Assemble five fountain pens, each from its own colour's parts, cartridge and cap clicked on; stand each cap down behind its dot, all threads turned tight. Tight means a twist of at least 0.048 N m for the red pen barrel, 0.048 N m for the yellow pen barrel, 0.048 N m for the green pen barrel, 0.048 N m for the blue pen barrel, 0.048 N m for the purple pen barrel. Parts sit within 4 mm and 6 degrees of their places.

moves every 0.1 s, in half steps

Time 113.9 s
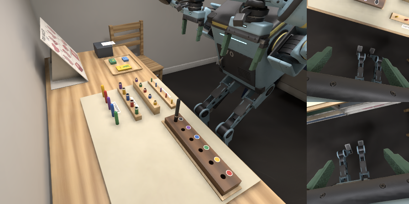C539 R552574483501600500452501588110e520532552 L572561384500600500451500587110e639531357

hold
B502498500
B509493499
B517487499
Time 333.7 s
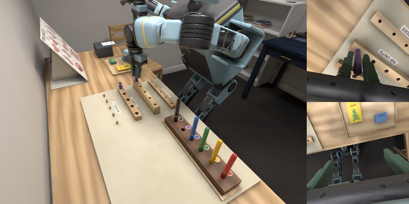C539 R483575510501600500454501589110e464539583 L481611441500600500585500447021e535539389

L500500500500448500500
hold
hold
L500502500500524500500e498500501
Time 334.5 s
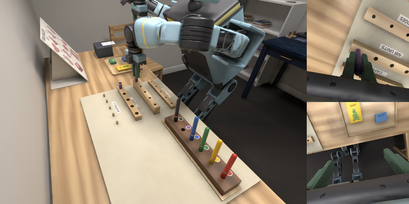C539 R483575510501600500454501589110e464539583 L481611441500600500554500416013e534542388

L502508499500620500500e500518493
L502508499500622500500
L502508499500622500500
L502508499500622500500
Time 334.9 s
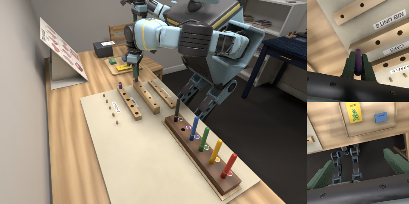C539 R483575511501600500454501589110e464539583 L481611441500600500469500405013e534546387

L502508499500624500500e500520493
L502508499500624500500e498516497
L502508499500622500500e498516497
L500508497500622500500
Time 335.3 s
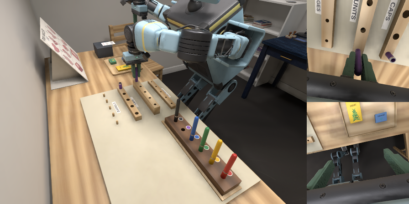C539 R483575511501600500454501589110e464539583 L481612441500600500406500466013e534549386

L500508497498622501500
L499508498498622501500
L499508498498622501500e497514500
L499508498500620500500e499510498
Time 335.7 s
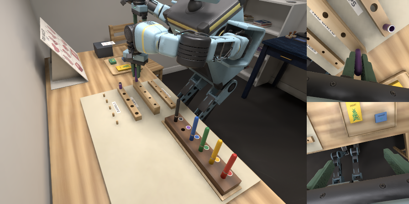C539 R483575511501600500454501589110e464539583 L482612441500600500415500552013e533552385

L499508498500618500500
L499508498498616501500
L499508498498616501500
L499508498500618500500
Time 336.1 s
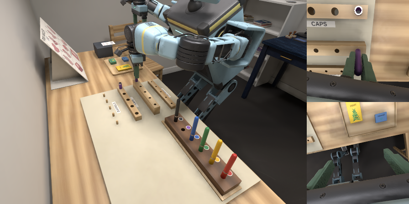C539 R483575511501600500454501589110e464539583 L482612441500600500484500599013e533555385

L499508498500616500500e500510497
L499508498501604502500e502508496
L500508500500564500500
L500508500500522500500
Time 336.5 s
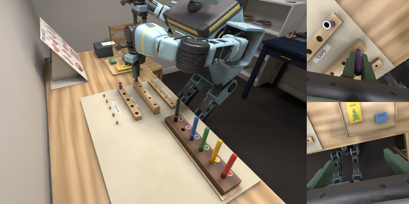C539 R483575511501600500454501589110e464540583 L482612441500600500551500586013e533556384

L500508500500504500500
hold
L500500500
hold
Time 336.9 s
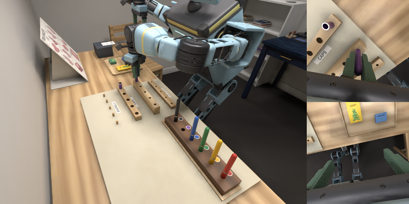C539 R483575510501600500454501589110e464539583 L482612441500600500553500585013e533556384

hold
hold
L500500500500500500510
L500500500500500500508
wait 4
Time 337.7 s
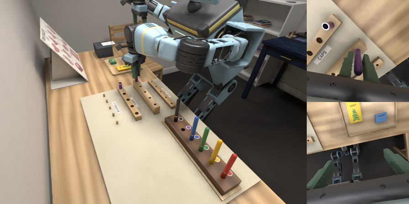C539 R483575510501600500454501589110e464539583 L482612441500600500553500585021e533556384

L500500500500494500500
L500502500500454500500
L499502498500408500500
L499500498500386500500e500490500
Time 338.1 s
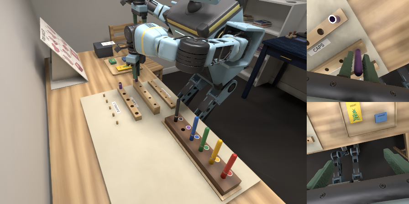C539 R483575510501600500454501589110e464539583 L482612441500600500522500598021e533556384

L500500500502380499500
Re500500500 L501500502502380499500e501484502
L500500500502378499500
L500498500500378500500
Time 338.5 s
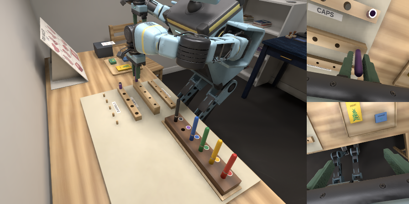C539 R483575510501600500454501589110e464539583 L481612441500600500437500578021e534553385

L500500500500380500500e499484506
L500500500502380499500
L500500500502378499500
L500500500502378499500e501484504
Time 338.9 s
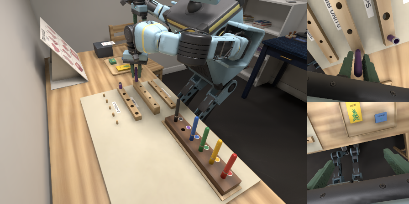C539 R483575511501600500454501589110e464540583 L482612441500600500400500499021e534550385

L500500500500380500500
L500500500499380498500
L500500500502380499500e500480507
L500500500502380499500
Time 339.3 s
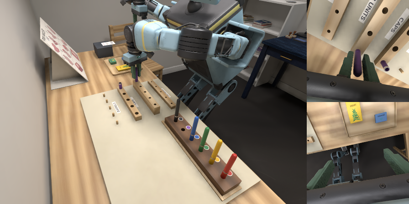C539 R483575510501600500454501589110e464539583 L481612441500600500438500422021e534546386

L500500500500380500500
L500500500499378498500
L500500500500380500500e502478509
L500500500500380500500
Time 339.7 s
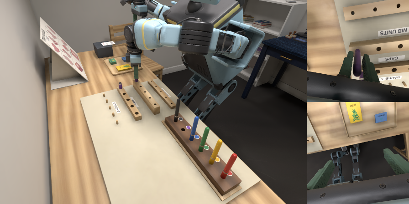C539 R483575510501600500454501589110e464540583 L481612441500600500522500402021e535542388

L500500500502378499500
L500500500502378499500e503476510
L500500500500386500479
L500500500500424500500
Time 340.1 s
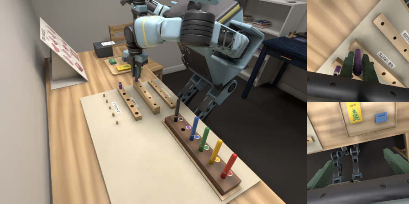C539 R483575510501600500454500589110e464540582 L481612441500600500590500455014e535537390

L500500500500470500500
L500500500
L500500500500506500500
L500504500500546500500
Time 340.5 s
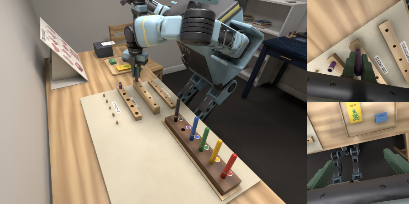C539 R483575510501600500454501589110e464540582 L481612441500600500594500466013e535537390

L500508500500592500500
L500512500500616500500e495524491
L500514500500620500500
L500516500500622500500
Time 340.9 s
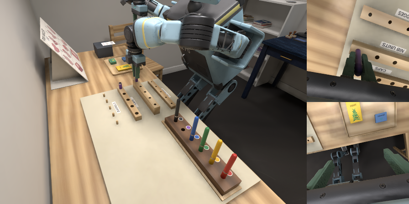C539 R483574511500600500454501589110e464539583 L481612441500600500544500410013e535541388

L502518499500622500500
L502520499500624500500
L502522499500622500500e497528492
L502524499499622498500e495524496
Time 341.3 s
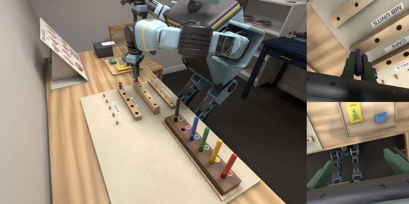C539 R483575511501600500454501589110e464540583 L481612441499600500458500409013e534546386

L502526499499618498500e493526498
L500528497500592500500e496524495
L500528497500560500500
L500528497499544498500
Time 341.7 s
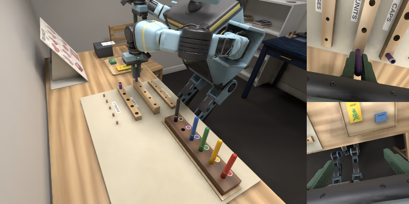C539 R483575511500600500454501589110e464540583 L481612441499600500410499455013e534548386

L500528497499540498500
L500526497500540497500
L500526497502542499500
L500528497500568500500
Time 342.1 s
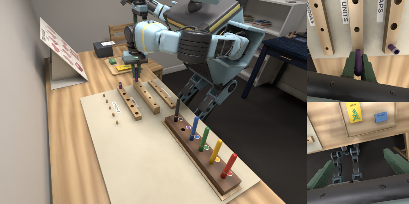C539 R483575511500600500454501589110e464539583 L481612441499600500401500484013e534550386

L500528497499598498500e498520497
L500528497499616498500e498520497
L500526497500618500500e496522498
L499526498500596500500
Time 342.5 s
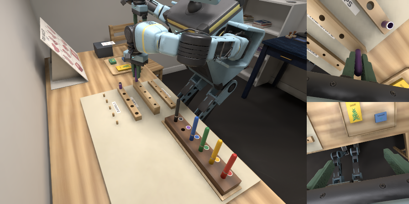C539 R483574511500600500454501589110e464540583 L482612441499600500419499559013e534552385

L499526498500564500500
L497500500500474500500
hold
hold
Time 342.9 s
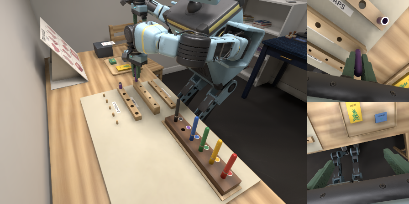C539 R483575510501600500454501589110e464540582 L481612441500600500422500562013e533552385

L500502500
hold
L500502500500500500510
L500500500500500500509
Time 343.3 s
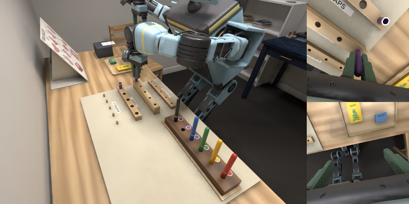C539 R483575510501600500454501589110e464540583 L481612441499600500421500562014e534552385

R500500500 L500500500
hold
L500502500500490500500
L500508500502466499500
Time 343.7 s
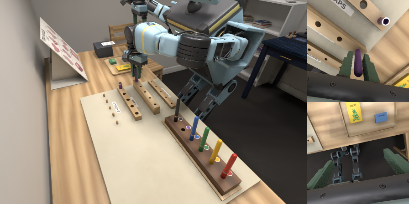C539 R483574510501600500454501589110e464540583 L481612441499600500420499560022e534552385

L500512500502442499500e498494504
L499516498502422499500
L500516500500418500500
L502516499499426498500
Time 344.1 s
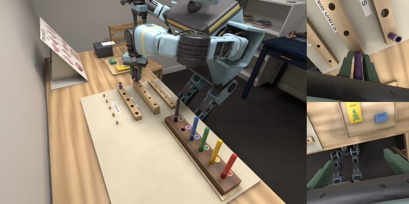C539 R483574510501600500454501589110e464540582 L481616441500600500401500512022e533552385

L500510500500448500478
L500504500502476499500
L500502500500494500500
hold
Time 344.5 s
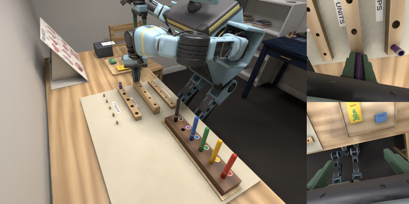C539 R483574510501600500454501589110e464540582 L481617441500600500401500488014e533552385

L500502500500500500500
hold
hold
L500488500
L500470500
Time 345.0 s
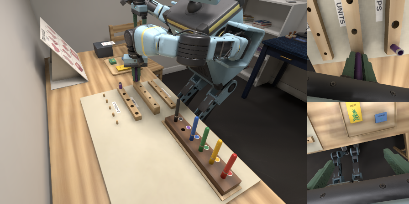C539 R483575510501600500454501589110e464540583 L481615441500600500401500488014e533552385

L500446500
L499430498500504500500e509458505
L487432493500522500500e506468505
L473448488500546500500e497484510
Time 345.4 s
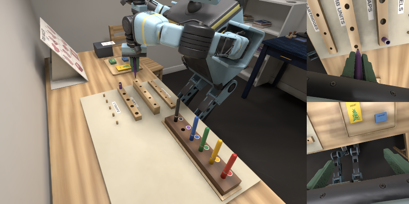C539 R483574511500600500454501589110e464540582 L480601440500600501400500500014e535545386

L460472480500570500500
L451488475498588501500
L448496472498594501500
L449496473500594503500
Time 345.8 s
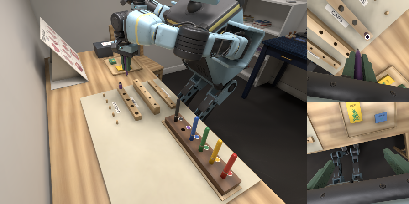C539 R483575510501600500454500589110e464539583 L469599435500600501419500559014e532548389

L456498478500588503500
L467502483498574501500
L477510487498548501500
L486520491498520501500
